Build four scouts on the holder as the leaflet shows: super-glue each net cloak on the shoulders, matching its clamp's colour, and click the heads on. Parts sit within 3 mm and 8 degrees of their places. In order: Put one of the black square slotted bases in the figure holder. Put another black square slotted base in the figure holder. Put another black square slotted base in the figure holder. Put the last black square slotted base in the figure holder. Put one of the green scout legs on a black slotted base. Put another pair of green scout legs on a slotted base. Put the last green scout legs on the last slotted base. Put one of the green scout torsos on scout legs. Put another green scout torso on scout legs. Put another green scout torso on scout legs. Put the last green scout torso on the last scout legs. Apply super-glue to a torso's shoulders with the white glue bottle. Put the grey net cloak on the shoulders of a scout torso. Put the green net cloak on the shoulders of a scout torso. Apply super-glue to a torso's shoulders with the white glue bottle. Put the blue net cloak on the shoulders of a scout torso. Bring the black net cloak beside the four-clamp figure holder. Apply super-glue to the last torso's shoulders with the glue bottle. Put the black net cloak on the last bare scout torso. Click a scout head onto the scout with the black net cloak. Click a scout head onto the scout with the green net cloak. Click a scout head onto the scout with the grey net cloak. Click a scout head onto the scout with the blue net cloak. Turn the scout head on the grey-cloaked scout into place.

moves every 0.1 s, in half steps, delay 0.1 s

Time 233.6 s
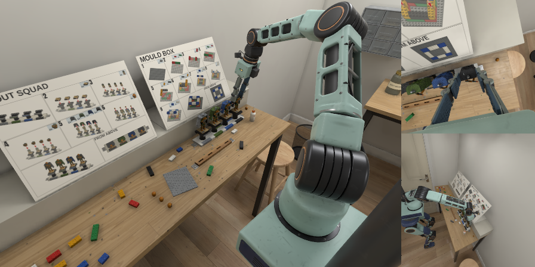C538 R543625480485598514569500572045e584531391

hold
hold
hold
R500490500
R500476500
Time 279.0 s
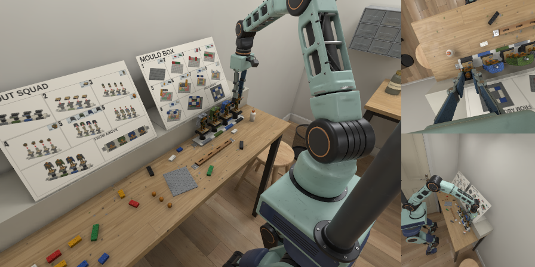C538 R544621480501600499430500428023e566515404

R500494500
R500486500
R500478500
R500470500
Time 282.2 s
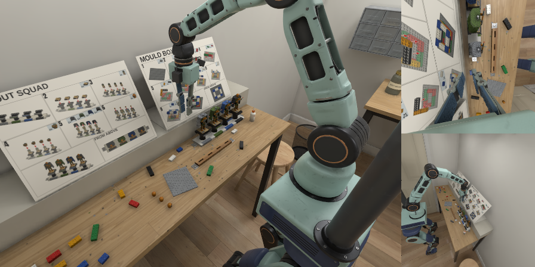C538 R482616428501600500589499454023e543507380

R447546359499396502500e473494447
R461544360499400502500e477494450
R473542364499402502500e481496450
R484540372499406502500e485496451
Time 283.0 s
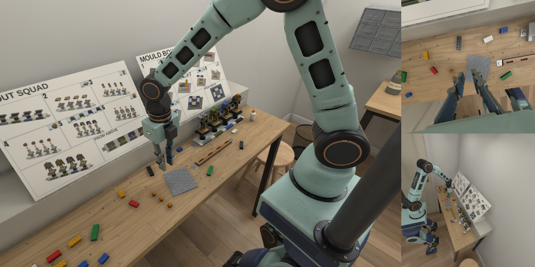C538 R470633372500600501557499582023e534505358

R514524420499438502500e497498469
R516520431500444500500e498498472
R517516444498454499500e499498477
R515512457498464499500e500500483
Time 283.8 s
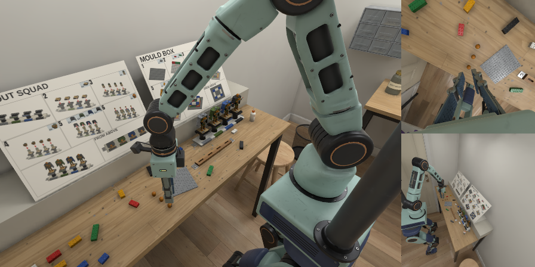C538 R475640349500600501497499600023e533504347

hold
R500520500499500502504
R500536500
R500528500
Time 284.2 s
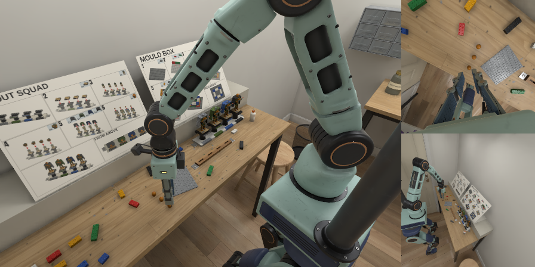C538 R475641349500600500497500600025e532505347

R500508500
R502500501500500500500
hold
R500500500
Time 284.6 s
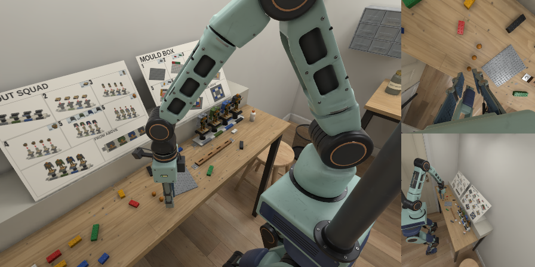C538 R475645349500600500497500600027e530506348

hold
hold
R496506502500500500497
R493512503
R491518503500498500500
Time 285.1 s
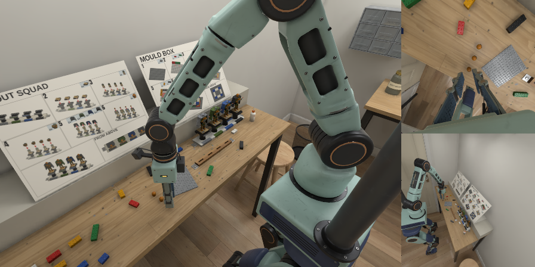C538 R475646349500600500497500600025e530507348

R493520503
R496528502
R499532502
R500524500
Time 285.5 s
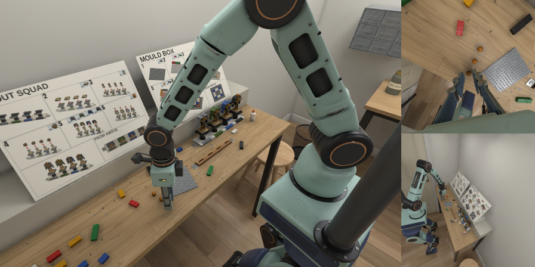C538 R474651350500600500496500600024e526510348

R500510500
hold
R500500500
R500500500500500500483
hold
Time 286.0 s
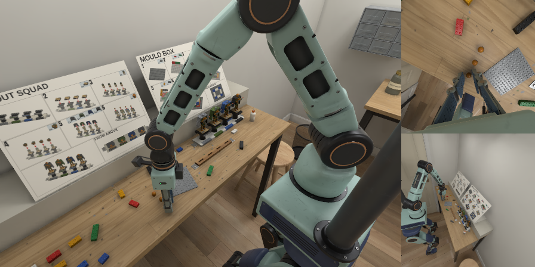C538 R474653350500600500496500600024e524511348

hold
hold
hold
hold
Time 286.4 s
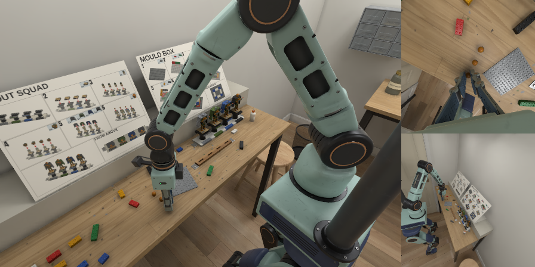C538 R473653350500600500496500600014e524511348

R500492500
R503482502
R509474518500502500500
R516468540500506500500
R527460570500514500500
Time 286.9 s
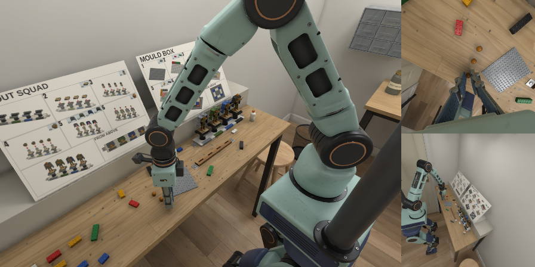C538 R474650351500600500497500600014e526509349

R536454591500520500500
R543454603500524497500
R544458604500526497500
R543458606501526498500
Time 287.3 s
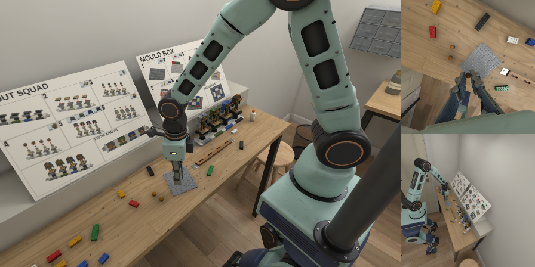C538 R482641369499600500511500599014e537503356

R544458609501526498500
R542460605500526500500
R542460605500526500500
R543458606503526500500
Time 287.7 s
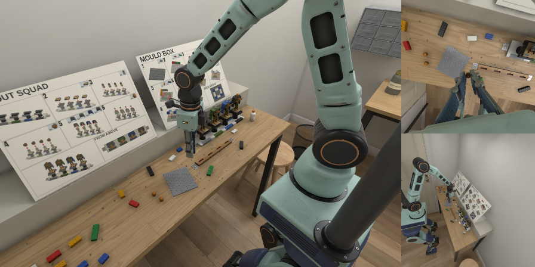C538 R492632392500600499530501595014e546500361

R542460607503526500500
R542460607501526498500
R543460606501526498500
R543462606501526498500
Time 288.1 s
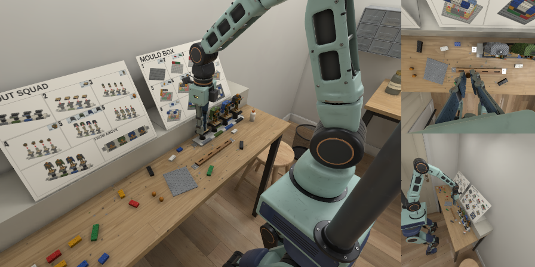C538 R501622416500600500548500587014e551499366

R544462609500526500500
R542466607500524500500e493512534
R541472599502522501500e490516535
R531486575503514500500
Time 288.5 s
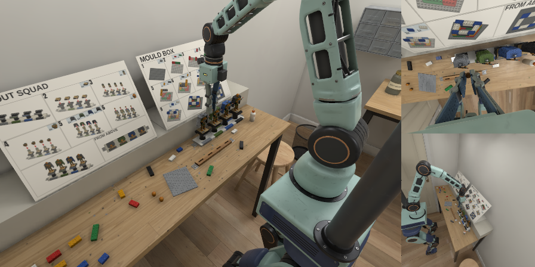C538 R511614439500600499564501576014e551501374

R524496553501506498500
R512500528
hold
hold
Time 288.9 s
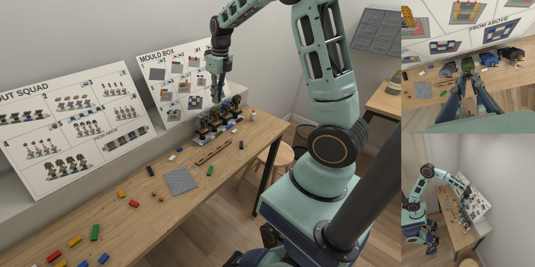C538 R517612451500600499569500572014e549504379

R498500499
hold
hold
R501510498500502500500
R502518497
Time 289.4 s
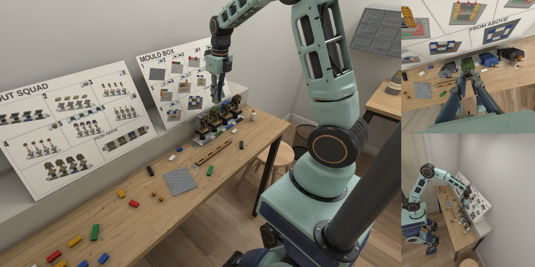C538 R516612451500600500569500572014e549504379

R501520498
R499516502
R497514505
R495512504
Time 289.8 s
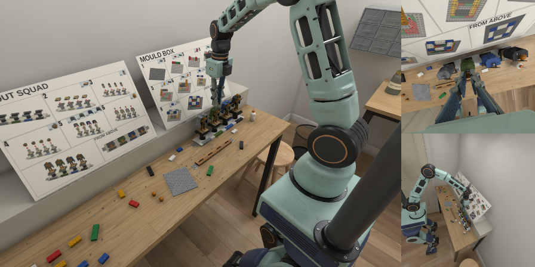C538 R517616451500600500570500572014e548505380

R496510502
R499508502502500501500
R499510502
R500510500
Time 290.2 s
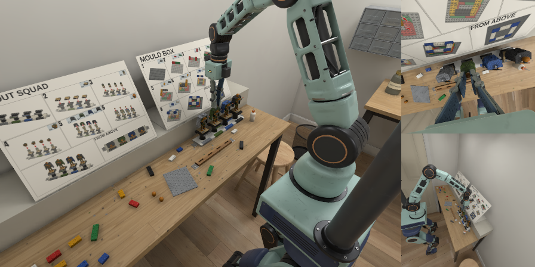C538 R516618451500600500570500572014e548506381

hold
hold
hold
R500508500
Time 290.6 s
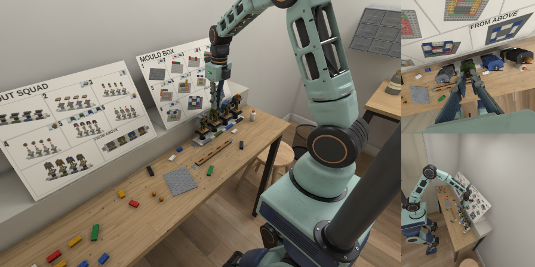C538 R516620451500600500570500572014e547506382

R500514500
R500516500
R500520500
R501514498
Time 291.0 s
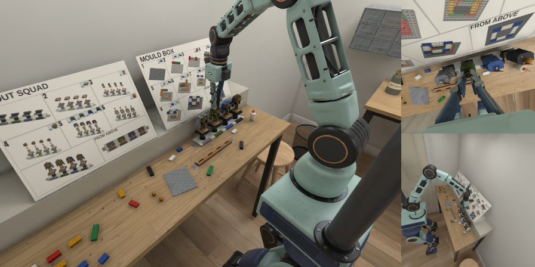C538 R516620452500600501570500572014e547506382

R501506498
R501506498
hold
hold
R501498498
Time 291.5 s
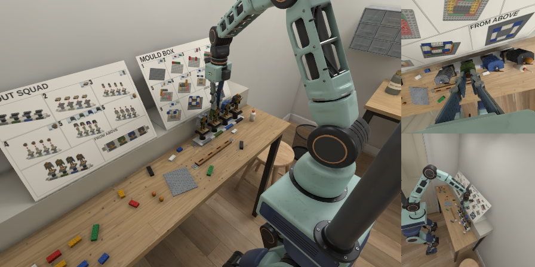C538 R516620452500600501570500572014e547506382

R501492498
R500492500
hold
hold
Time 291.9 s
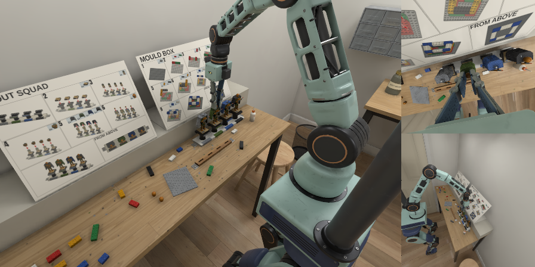C538 R516619451500600500570500572014e548506382

hold
hold
R500496500
R500494500
hold
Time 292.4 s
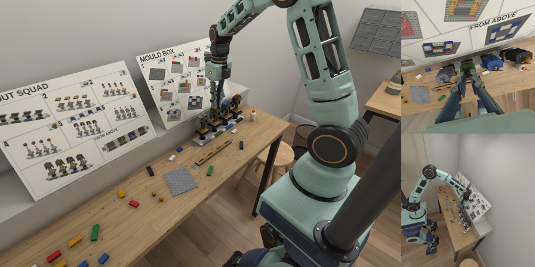C538 R516619451500600500570500572014e548506382

hold
hold
R500506500498500499500
R500514500
R499514502
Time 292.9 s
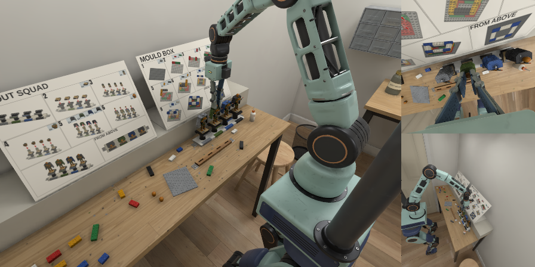C538 R516619451500600500570500572014e547506382

R500508500500500500510
R501506498500500500509
hold
hold
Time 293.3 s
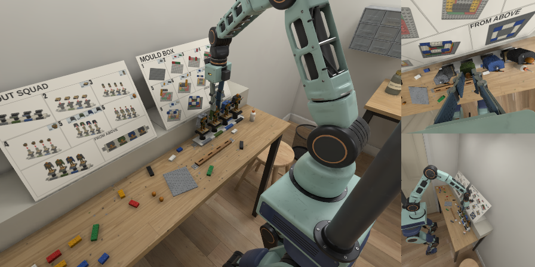C538 R516621452500600500570500572023e547507383

hold
hold
R500494500
R500486500
R500478500
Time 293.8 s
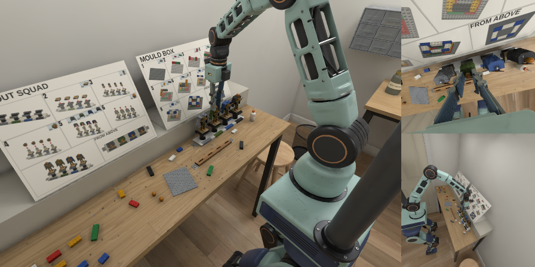C538 R516621451500600500570500572023e547507382

R498474496498498499504
R488472482498492499500
R476474461500482500500
R461490437502460501500
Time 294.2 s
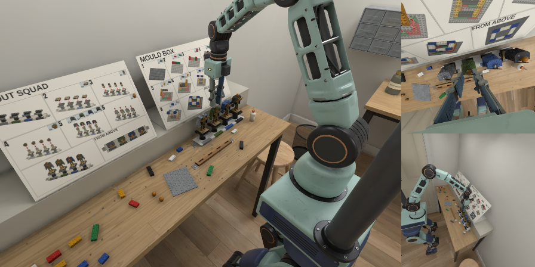C538 R515615450501600499568500573027e548505380

R452506418500440500500
R450518414500432500500
R447522415500430500500
R449526413499430502500
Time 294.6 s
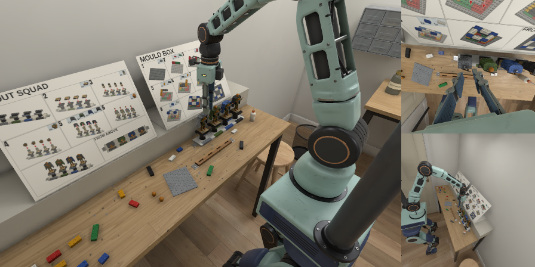C538 R507615437501600500541500591027e550501373

R447528415499430502500
R451528417500432500500
R449530416498432499500
R450532414497430500500
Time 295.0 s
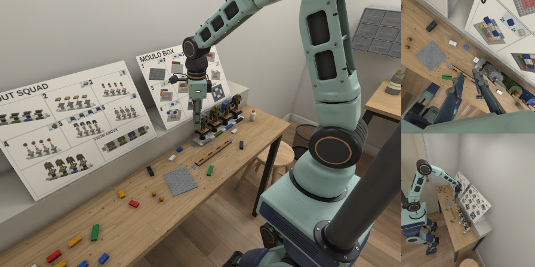C538 R494621416501600500483500599027e548501369

R451530417499432502500
R450528414499432502500
R447530415499430502500
R449532416499430502500
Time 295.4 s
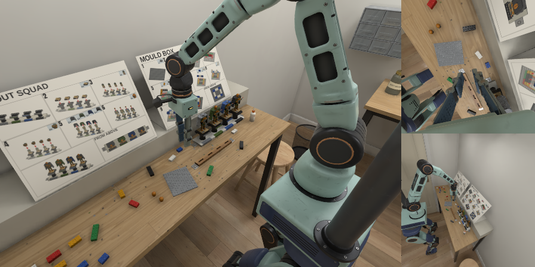C538 R483628397501600500436501577027e543503368

R451530420500432503500
R451530417499432502500
R449532416499432502500e456522489
R451536417499434502500
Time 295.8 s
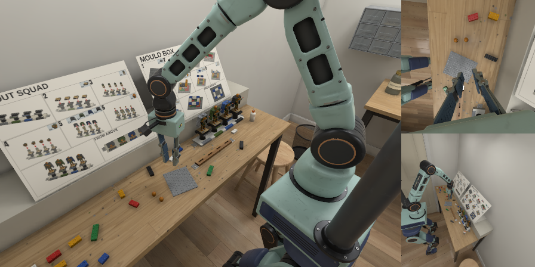C538 R471635379501600500406501533027e535506367

R453536421499438502500
R465534442499460502500
R475530458500480503500
R488518479
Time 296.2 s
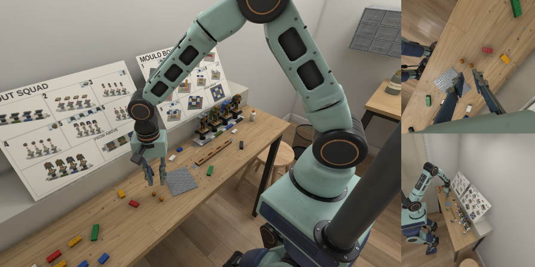C538 R462643363501600500400501491027e525513365

hold
R500500500
hold
R500502500
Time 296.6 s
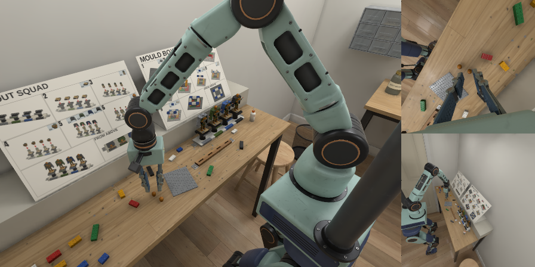C538 R460645361500600500401500488027e523514364

R497514505
R493528507
R493536503
R497536500
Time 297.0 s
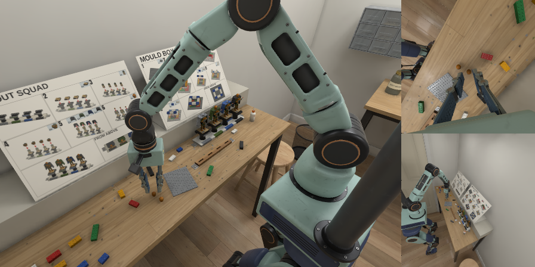C538 R459648361500600500401500488027e521516365

R502524501
R500510500
hold
hold
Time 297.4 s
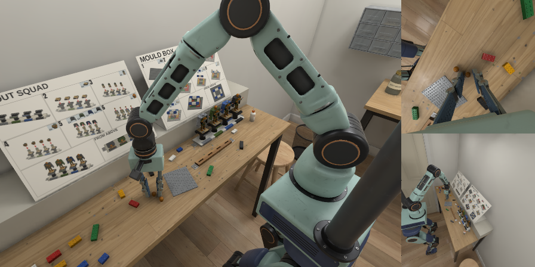C538 R459653361500600500401500488027e518519365

R500500500500500500480
hold
hold
hold
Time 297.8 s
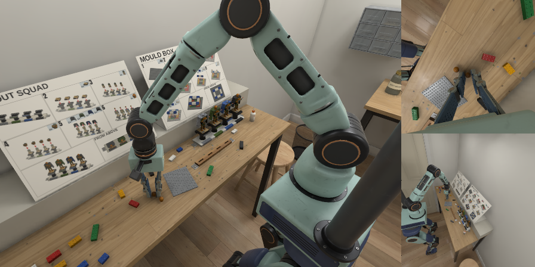C538 R459653361500600500401500488014e518519365

hold
hold
R502492501
R502482504
R509472516500508500500
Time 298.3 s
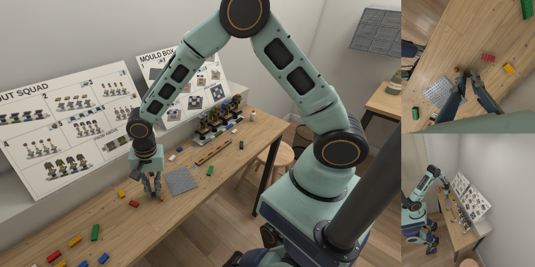C538 R459653361500600500401500488014e519518365

R517466531498520499500
R526462550498540499500
R533460562500558500500
R539460566501568498500
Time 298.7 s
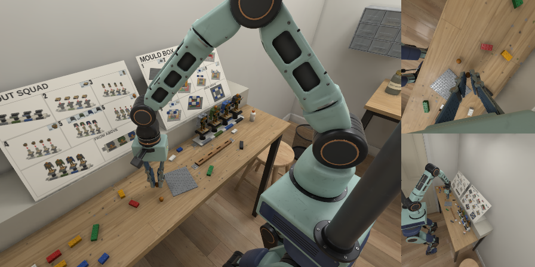C538 R462646368500600500400500504014e525514366

R538460568500570497500
R537462570500570497500
R537464570500568497500
R538464568501568498500
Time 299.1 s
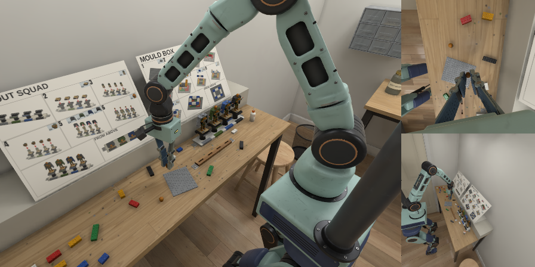C538 R471637382500600500416500554014e533507367

R540464569501568498500
R538466568501568498500
R537466570501568498500
R537464570500568500500
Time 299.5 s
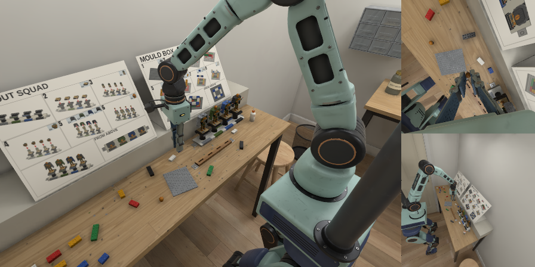C538 R478630395500600500448500585014e540504367

R538464568500568500500
R537466570501568498500
R538466571500568497500e507498500
R540468572500568497500
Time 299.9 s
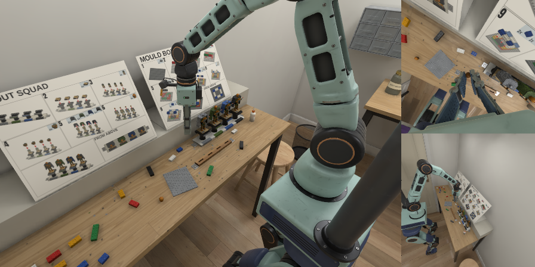C538 R488622412500600500504500600014e545502368

R538468568500568500500
R538470571501568498500
R537472570501560498500
R530484558500542500500
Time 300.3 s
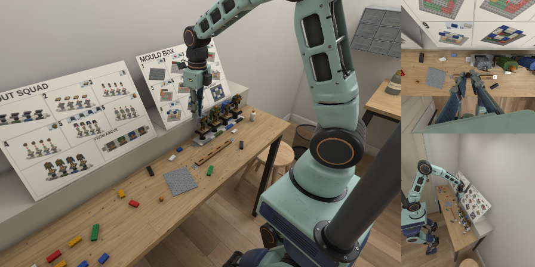C538 R497614428500600500553500585014e546502369

R525496542500522500500
R513500524
hold
R500500500503500500500
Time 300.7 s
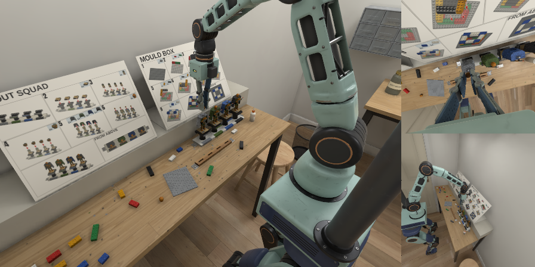C538 R502612437500600499570500572014e546503373

hold
hold
R502510497
R505518493
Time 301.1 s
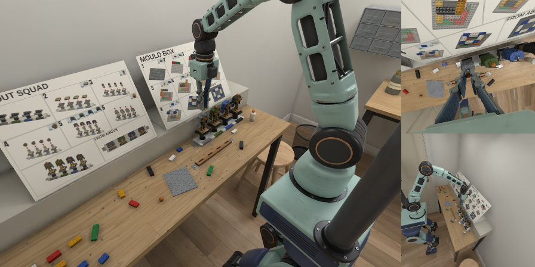C538 R502612437500600501570499571014e546503372

R502520497
R499516502
R497516505
R495512504
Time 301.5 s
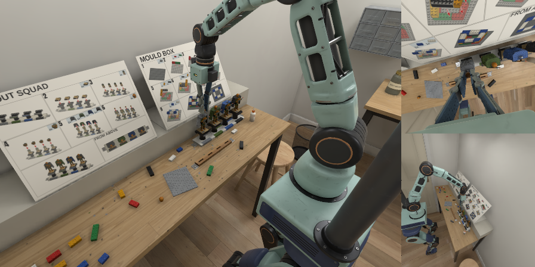C538 R502616437500600501570499572014e545503373

R496510502
R499508502
R500508500
R500508500
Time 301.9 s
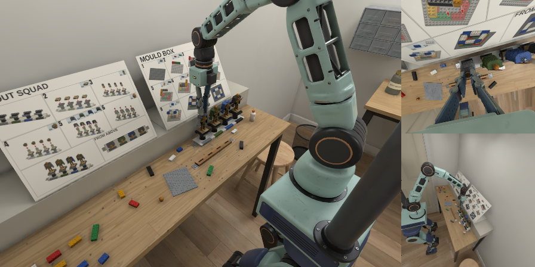C538 R502618437501600500570499572014e544504374

R500506500
hold
hold
R500508500
